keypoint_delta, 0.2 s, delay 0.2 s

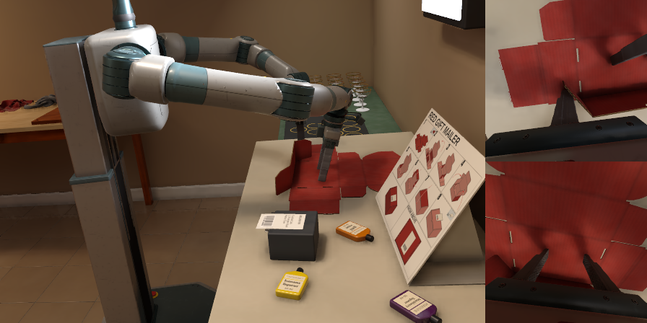R 201 614 1441, -25 97 3, -12 0 -99, 88. L 157 608 1630, -1 99 -10, -13 -10 -99, 0. Base. Camera 632, -4 36 93, 99 11 0

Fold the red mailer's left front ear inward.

R498511499496498497498499506 L494501425501501500501501500
